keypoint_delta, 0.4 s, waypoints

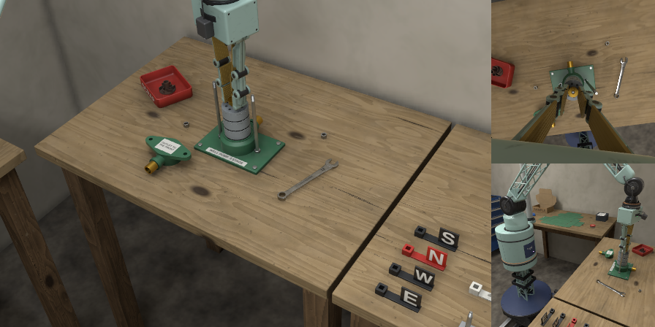R -92 845 1184, 0 100 0, 62 0 -79, 26. Camera 997, -5 66 75, 100 8 0

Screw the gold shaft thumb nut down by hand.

R500499500516500496484500505
